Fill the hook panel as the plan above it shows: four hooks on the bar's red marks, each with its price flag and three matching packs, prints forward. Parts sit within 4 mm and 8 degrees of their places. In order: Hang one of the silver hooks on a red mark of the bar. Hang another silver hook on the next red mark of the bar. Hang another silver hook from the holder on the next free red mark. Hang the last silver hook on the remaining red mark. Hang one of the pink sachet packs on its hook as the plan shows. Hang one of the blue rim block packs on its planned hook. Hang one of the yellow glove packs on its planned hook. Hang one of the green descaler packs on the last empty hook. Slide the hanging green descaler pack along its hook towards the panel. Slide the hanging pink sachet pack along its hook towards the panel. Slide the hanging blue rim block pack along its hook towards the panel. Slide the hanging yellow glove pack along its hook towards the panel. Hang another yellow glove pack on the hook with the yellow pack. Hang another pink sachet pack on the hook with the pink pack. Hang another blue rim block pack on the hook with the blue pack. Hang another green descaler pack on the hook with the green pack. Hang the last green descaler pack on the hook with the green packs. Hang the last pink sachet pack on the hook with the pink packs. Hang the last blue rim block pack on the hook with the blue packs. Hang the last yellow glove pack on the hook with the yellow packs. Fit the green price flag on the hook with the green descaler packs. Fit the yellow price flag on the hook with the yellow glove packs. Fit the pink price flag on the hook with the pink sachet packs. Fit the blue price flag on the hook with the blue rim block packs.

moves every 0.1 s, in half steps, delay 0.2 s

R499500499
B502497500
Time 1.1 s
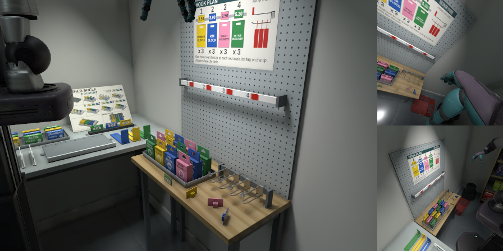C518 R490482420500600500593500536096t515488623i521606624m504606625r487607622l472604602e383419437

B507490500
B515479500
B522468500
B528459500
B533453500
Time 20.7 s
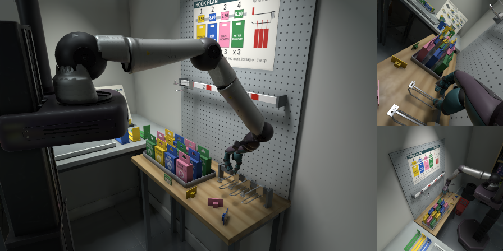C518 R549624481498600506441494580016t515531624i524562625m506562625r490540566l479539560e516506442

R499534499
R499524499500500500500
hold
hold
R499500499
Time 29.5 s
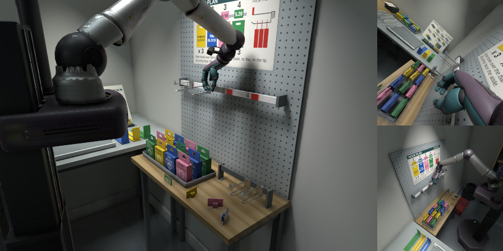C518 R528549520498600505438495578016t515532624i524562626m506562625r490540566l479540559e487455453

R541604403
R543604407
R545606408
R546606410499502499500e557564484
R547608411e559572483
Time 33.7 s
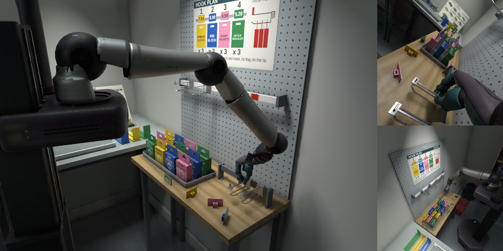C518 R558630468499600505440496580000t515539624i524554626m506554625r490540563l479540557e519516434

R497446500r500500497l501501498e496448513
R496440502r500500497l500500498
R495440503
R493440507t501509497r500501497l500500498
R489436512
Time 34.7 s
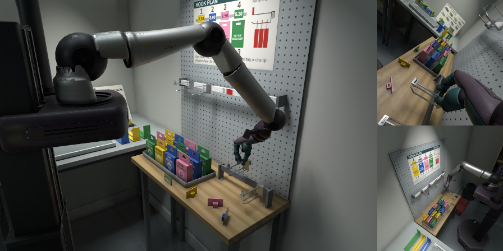C518 R555609473499600505440496580000t515539624i524553626m507554625r490541557l479541552e517495438

R459370555e449396527
R458370556e446402521
R459370557e444408517
R459370557e441414515
R459370557501500501500e440420513
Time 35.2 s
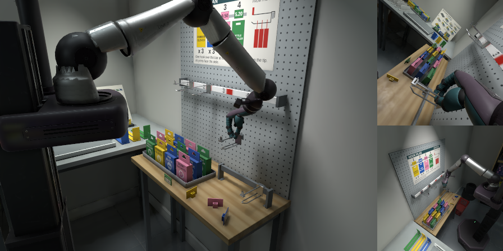C518 R548584483499600505440496580000t515539624i524553626m507554625r490542556l478542551e508474443

R458372559
R459372560
R461372562
R465374563
R471378565e452460508
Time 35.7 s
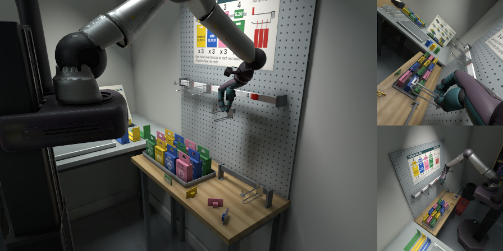C518 R540557497499600505440495580000t515539624i524553626m507554625r490542556l478542551e494455445

R487396566
R502418564
R520448556
R529476542
R524492524
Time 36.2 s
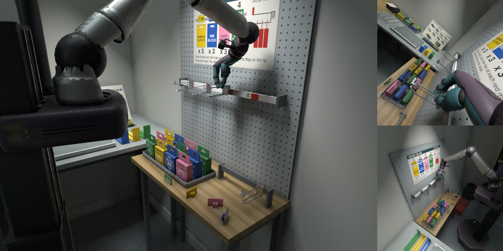C518 R537538509499600505440495580000t515539624i524553626m507554625r490542556l478542551e488450447

R515498511
hold
hold
Rt502509497r500501500l500500499
hold
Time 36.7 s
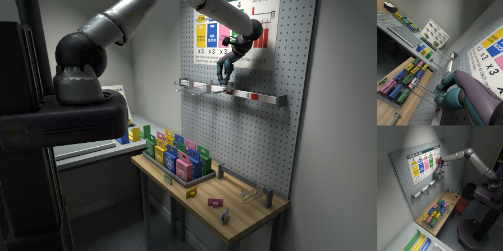C518 R541537514499600505440495580000t515539624i524553626m507554625r490542556l478542551e490454449

hold
R501500499504504501500
R506504500506508503500
R506512500
R506518500504504501500
R501524499
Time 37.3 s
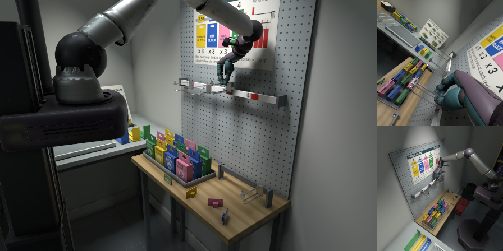C518 R542538514498600507443493582000t516539624i524553626m507554625r490543556l478542551e491455448

R500526497
R498528496
R498526496
R498518496
hold
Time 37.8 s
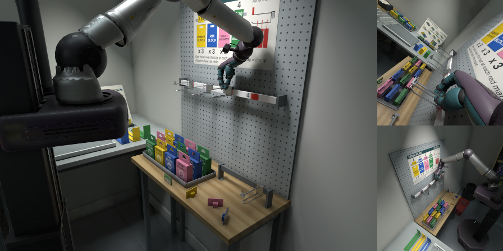C518 R542543514498600508443492582000t516539624i524553626m507554625r490543556l478542551e493457449

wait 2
Rt501506499i499496499m499497499
Rt500502500i500499500m500499500
Rt500499500i500501500m500501500
Rt500497500i500503500m500503500
Rt500495500i500505500m500505500
Rt500493500i500509500m500507500r500498503l500499503
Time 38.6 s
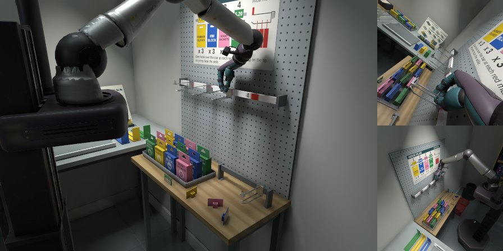C518 R542544514498600508443492582002t515537625i524554626m506555625r490543556l478542551e493457449

Rt500496500i500507500r500499503
Rr500498507l501498506
Ri500501500r500500504l501499503
Rr500499503
R498496496r500500502l500500502
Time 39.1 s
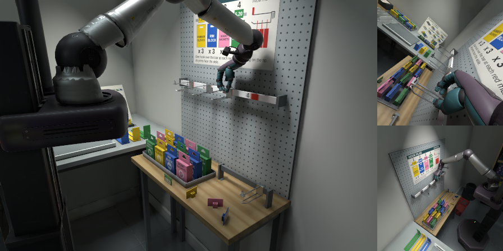C518 R542544514498600508443492582016t515531625i524563626m506562625r490541561l478540555e493457449

R497480495
R497462489r500500502
R500456473r500500502l500500502e488476489
R506464452e492476485
R516494425r500499501
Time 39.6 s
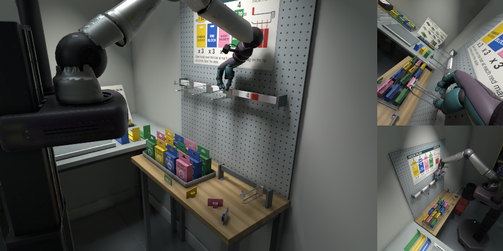C518 R542541514498600508443492582016t515531625i524563626m506562625r490541564l478539558e493456448

R522528407499498499500r500499501l501500501
R527562398
R530584398
R527600404
R528610409497498500500e550550486
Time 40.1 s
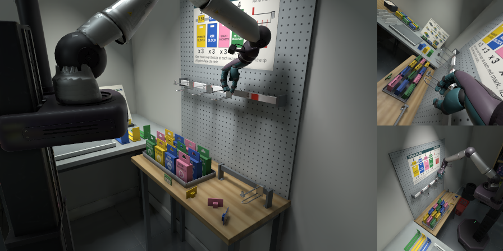C518 R546544499498600508443493582016t515531625i524563626m506562625r490540566l479539560e493453444

R528616415e553560489
R531620418e555570490
R533622422
R533622425499500499500
R531622426
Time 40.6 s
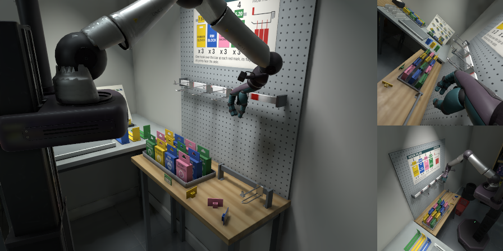C518 R553569480498600506442494581016t515531625i524563626m506562625r490540566l479539560e506465440

R531624429499498499500
R533624430e551604476
R534624432e547612475
R535626434
R535626437500500497500
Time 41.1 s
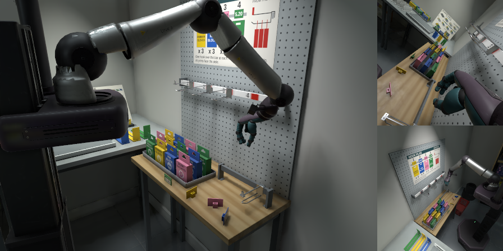C518 R560593467498600506441494581016t515531625i524563626m506562625r490540566l479539560e516483435

R534622444
R530616454497498497500
R522598469
R515580484
R508550491
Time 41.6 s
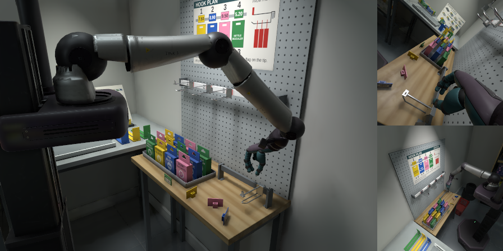C518 R566617457499600504441496580016t515531625i524563626m506562625r490540566l479539560e522507428

R503526497501500499500
hold
hold
hold
R497512500
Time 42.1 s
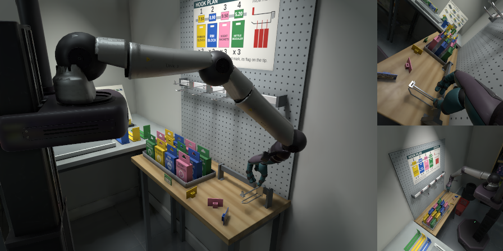C518 R568624456499600505440496580016t515531625i524563626m506562625r490540566l479539560e522515426

R497526500
R496536499
R496536499
R496526499
hold
hold
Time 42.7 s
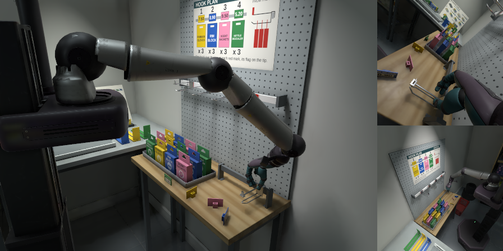C518 R567629456499600505440496580016t515531625i524563626m506562625r490540566l479539560e522522425

hold
hold
Rt500506500i500493500m500495500
hold
Rt500506500i500493500m500495500
Rt500506500i500493500m500495500
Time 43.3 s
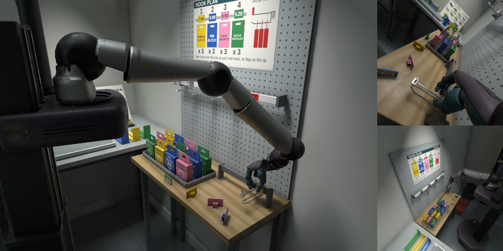C518 R567631456499600505440496580011t515534625i524560626m506560626r490540566l479539560e522522425

R499498499t500500499m500495500
Ri499495499m500495500
Rt500506498i499495498m500499499
Rt500512497i498495498m500499498r500500498l500500498
R499496499t501515497m500499498r500500497
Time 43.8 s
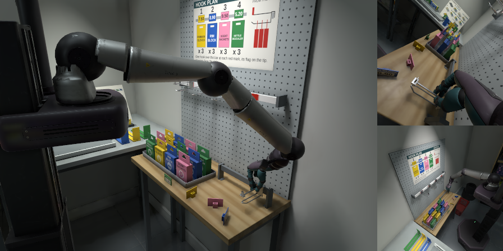C518 R567630456499600505440496580002t515535624i524552626m506553626r490540566l479539560e522522425

R499494499t501512497i498495498m499498499l501500497
R499482499i498493498m499497499r500500497
R499466499i498492497m499496498r500500497l501500498
R499450499t501509497r500500497l500500498e502450515
R497442500
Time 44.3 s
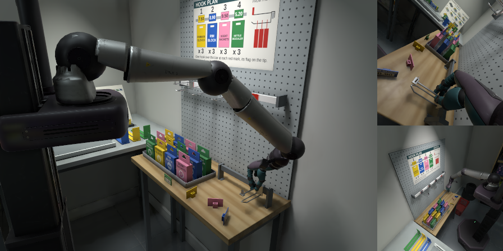C518 R567629456499600505440496580000t515539625i524554627m506555625r490540563l479539557e522522425

R496438502t501510497r500500497l500500498
R496438504
R493434507i499494498r500501497l500501498
R491426510
R485410516
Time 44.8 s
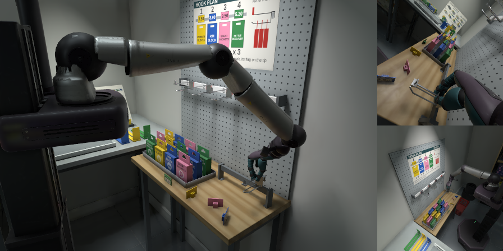C518 R567618457500600505440496580000t514538625i524552626m506554625r491540559l479540554e522510428

R481390524r499501499l500501498e484402524
R478374531e476392527
R476362535e465386530
R474358535r500501499l500501499
R475356537
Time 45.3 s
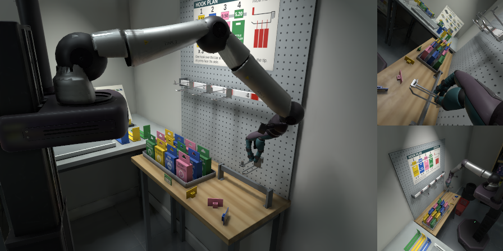C518 R565599461500600505440496580000t514539625i524552626m506555625r490541557l478541551e520492431

R474356538
R474354538e451406513
R472354540500500503500e448412513
R474354538e447420511
R477356541
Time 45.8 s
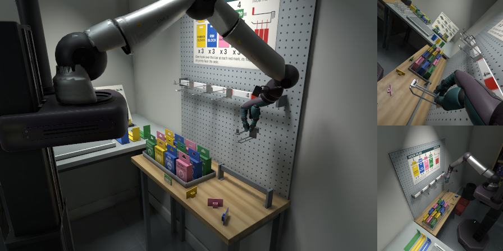C518 R559568470500600505440496580000t514539625i524552626m506555625r490542556l478542551e509466436

R483360543
R491370549501500501500
R506390551
R520422550
R531456544
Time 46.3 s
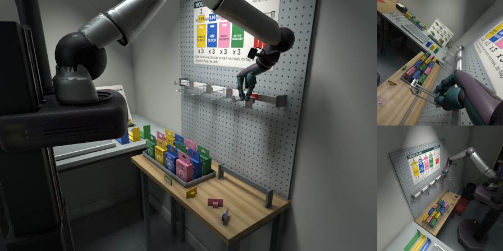C518 R557542479499600505440495580000t514539625i524552626m506555625r490542556l478542551e500454436

R530482532
R522494517
hold
hold
hold
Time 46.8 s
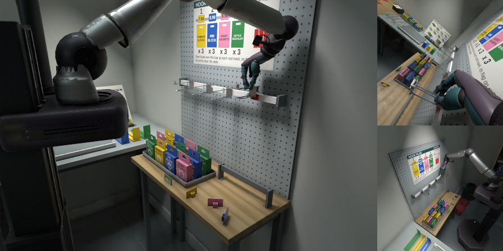C518 R562537485498600505440495580000t514539625i524552626m506555625r490542556l478542551e502458437

hold
R500500497501506499500
R503502497503512497500
R503502497504516496500e487486502
R503502497505518494500
R501508499
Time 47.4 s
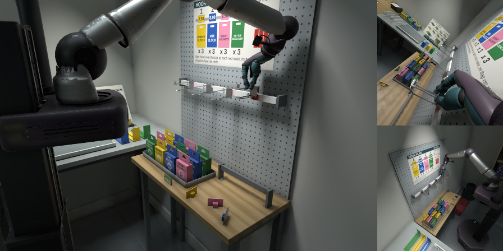C518 R562537486499600506442495582000t514539625i524552626m506555625r490542556l478542551e502458437

R503516497
R500522497
R500526497
R498528496
R498526496
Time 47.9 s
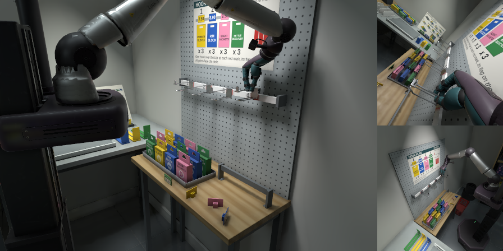C518 R563539486502600508449494586000t514539625i524552626m506555625r490542556l478542551e501456438

R498518496t503511497m500496499r500501500
hold
hold
R497500497
hold
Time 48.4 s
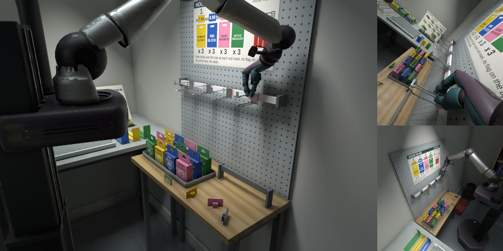C518 R563544486502600508449494586000t515539625i524552626m506555626r490542556l478542551e502458438

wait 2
Rt501508497i498495498m500497498
Rt500503499i499498499m500499499
Rt500499500i500501500m500501500
Rt500497500i500503500m500503500
Rt501495500i500505500m500505500
Rt501492499i500511500m500509500r500500503l500498504
Rt500494499i500508499m500505500r500499504l500499503
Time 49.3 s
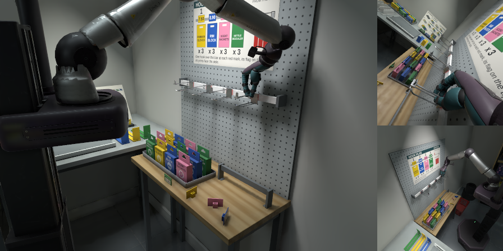C518 R563544486502600508449494586003t515537625i524554626m506556625r490543556l478542551e502458438

Rt500497499r500498507l501498506
Ri500501500r500499504l500500503
Rt500501500r499501503l500500503
Ri500499500r500500502l500500502
Rr500500502e508500485
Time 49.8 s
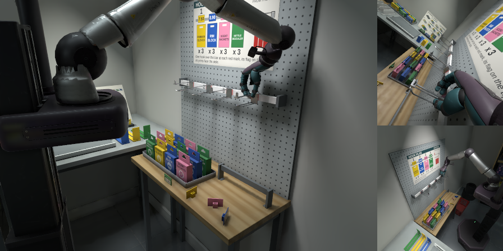C518 R563544486502600508449494586017t515531624i524563625m506563625r490541562l478540556e502458438

Re515496465
Rr500499501l500500501e523494448
Rr500499501e526496440
Re526500438
Rr500500501l501499501e526504438
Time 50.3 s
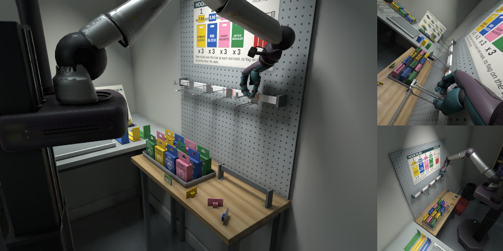C518 R563545486502600508449494586016t515531624i524562625m506562625r490541565l478540558e504457434

Rr500500501e528508439
Re526512440
Re526516440
Re528520442
Re528524442
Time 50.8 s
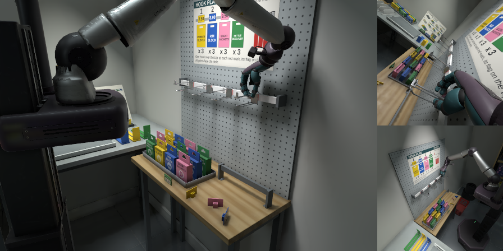C518 R563544486502600508449494586016t515531624i524562625m506562625r490540566l479539559e509457422

Re527528443
Re527532446
R497488497500502500500e520524454
R496470496
R487456496500506500500
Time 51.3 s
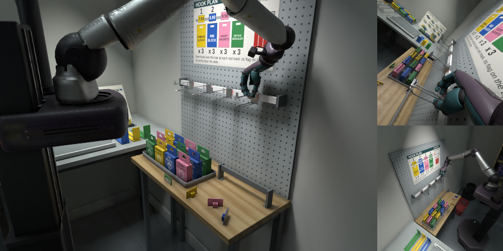C518 R563544486502600508449494586016t515531624i524562625m506562625r490540566l479539559e515463408

R477454498501512501500
R458462502502524504500
R439478505503534505500
R420496506503542508500
R407516502505548510500
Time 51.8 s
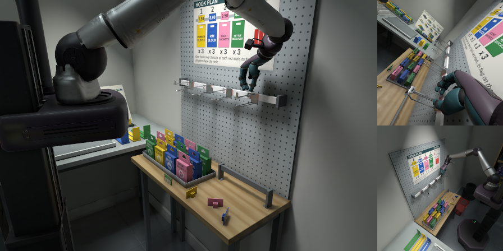C518 R560538486502600508454494589016t515531624i524562625m506562625r490540566l479539559e512458405

R398536494505550510500
R397556483505552510500e465464452
R398572476505550510500
R401586476505550510500
R405594480503550508500
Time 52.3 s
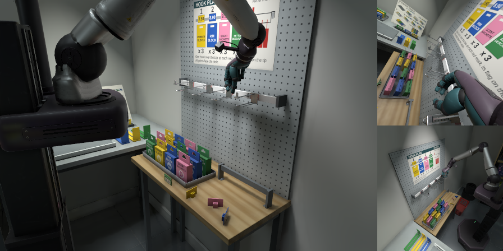C518 R541543486498599511488489599016t515531624i524562625m506562625r490540566l479539559e502446395

R410602489502552510500
R415606502502552510500
R421610513503552508500
R425610521503550508500
R430610524503550508500
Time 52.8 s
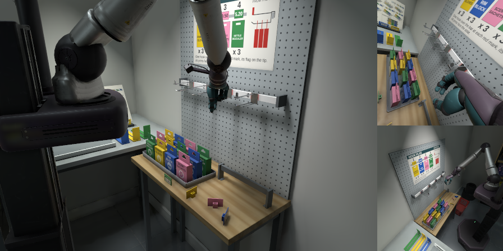C518 R525560484496599514520487597016t515531624i524562625m506562625r490540566l479539559e506451389

R435610525503550508500e579684498
R439610526505552507500e567694515
R442608526505552507500e551698527
R446608524505552507500
R452604521503550508500
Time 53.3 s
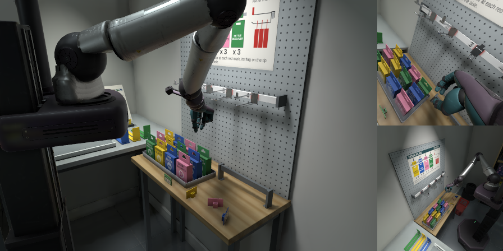C518 R510585489495598518555488583016t515531624i524562625m506562625r490540566l479539559e524489388

R460600518503548508500
R470590513503540505500e495630541
R481578510502528504500e490604529
R490558505501518501500
R497536503
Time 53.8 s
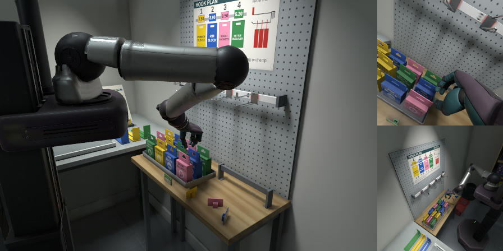C518 R502604494496597522579490561016t515531624i524562625m506562625r490540566l479539559e526519397

R497516500
hold
hold
hold
R500510500
